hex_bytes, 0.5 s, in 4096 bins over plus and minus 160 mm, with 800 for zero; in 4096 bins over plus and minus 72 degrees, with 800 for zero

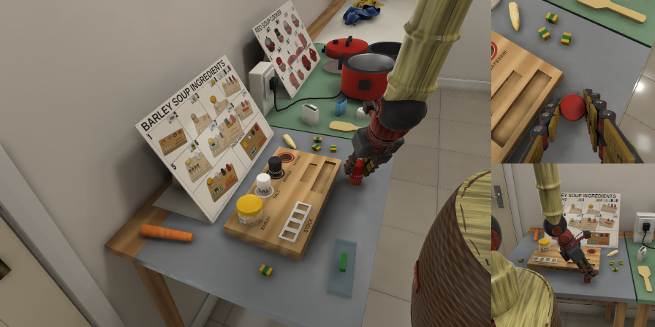R 242 566 661, -5 88 47, 99 -1 12, 34. Camera 618, -6 62 78, 100 9 0

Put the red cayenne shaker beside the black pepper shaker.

90C7BC66C800800800CDC
